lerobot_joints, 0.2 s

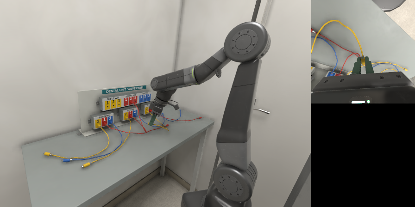R joints -35 16 95 12 55 -41, 435 229 952, 11 29 -95, -94 35 0, 11. Torso joints 345. Base. Camera -253 387 1298, 92 -23 -31, -22 -97 8
{"j1.pos": -34.7, "j2.pos": 15.8, "j3.pos": 95.2, "j4.pos": 12.3, "j5.pos": 54.9, "j6.pos": -40.5, "grip.pos": 10, "t1.pos": 345.3, "forward.pos": 0.0, "left.pos": 0.0, "turn_left.pos": 0.0}

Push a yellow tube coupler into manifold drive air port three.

{"j1.pos": -37.8, "j2.pos": 18.3, "j3.pos": 88.4, "j4.pos": 8.2, "j5.pos": 57.1, "j6.pos": -26.6, "grip.pos": 0, "t1.pos": 345.3, "forward.pos": -0.2, "left.pos": -0.1, "turn_left.pos": 0.0}
